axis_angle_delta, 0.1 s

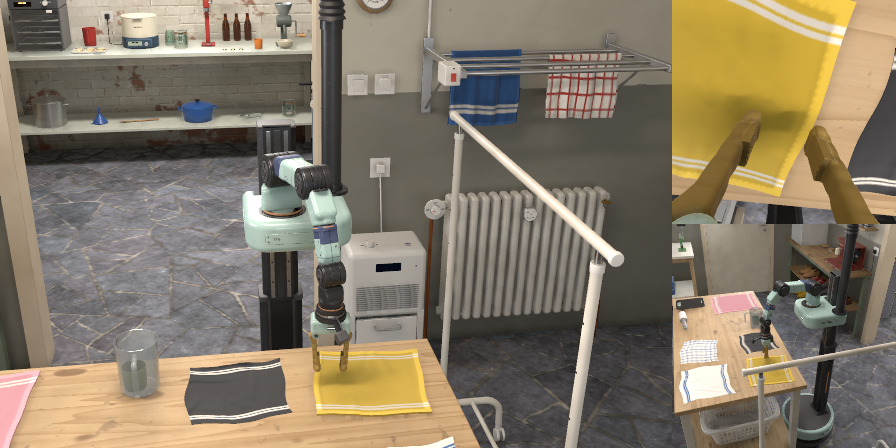R 367 77 57, 0 -1 -100, -10 -99 1, 42. Camera 1840 -130 1019, -91 14 -39, 15 99 0

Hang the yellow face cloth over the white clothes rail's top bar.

position: -0.1 0.0 -2.1; rotation: 0.89 -0.11 0.44 0.6
